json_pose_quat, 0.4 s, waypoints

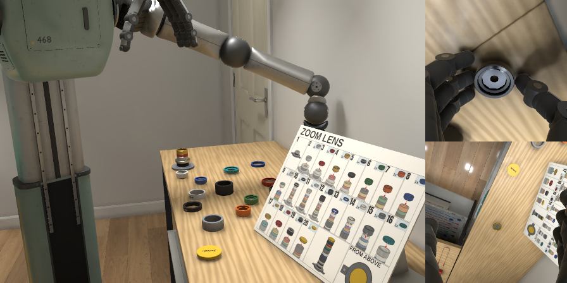R 515 45 1348, 0 0 -100, 0 100 0, 126, tips 0 -75 145, 23 74 147, 0 74 147, -23 74 147. L 435 655 868, -2 -1 -100, 93 36 -3, 44, tips 0 30 145, 23 -31 147, 0 -31 147, -23 -31 147. Base. Camera 1298 -455 1363, -76 61 -24, 64 77 -5
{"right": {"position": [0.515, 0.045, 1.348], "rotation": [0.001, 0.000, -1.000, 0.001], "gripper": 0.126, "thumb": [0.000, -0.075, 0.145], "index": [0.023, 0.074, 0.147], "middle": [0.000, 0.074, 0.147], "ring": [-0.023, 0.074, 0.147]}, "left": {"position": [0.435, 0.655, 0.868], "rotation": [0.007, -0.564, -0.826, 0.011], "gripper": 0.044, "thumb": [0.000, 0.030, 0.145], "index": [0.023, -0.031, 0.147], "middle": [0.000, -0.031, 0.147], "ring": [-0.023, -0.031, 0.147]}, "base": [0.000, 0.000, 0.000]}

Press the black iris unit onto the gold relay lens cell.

{"right": {"rotation": [0.001, 0.000, -1.000, 0.000]}, "left": {"gripper": 0.026, "thumb": [0.000, 0.027, 0.145], "index": [0.023, -0.023, 0.146], "middle": [0.000, -0.028, 0.147], "ring": [-0.023, -0.023, 0.146]}}
